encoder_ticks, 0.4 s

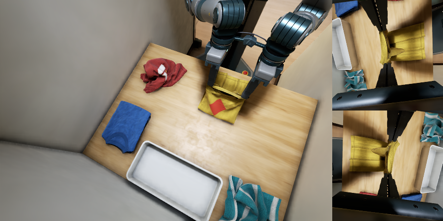R joints 1 -6 -33 123 -15 -110 -55, 438 -31 172, 32 0 -95, 94 -16 31, 3. L joints 2 3 -23 127 2 -109 -75, 459 104 172, 30 -10 -95, -94 13 -31, 2. Torso joints 930. Camera 789 -23 812, -27 -21 -94, -31 94 -12
2059,1984,1674,3449,1879,794,1418,3,2074,2079,1790,3488,2067,807,1200,2,930

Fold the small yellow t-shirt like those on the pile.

1947,2024,1589,3485,1798,890,1476,2,1935,2124,1766,3556,2024,927,1220,2,931
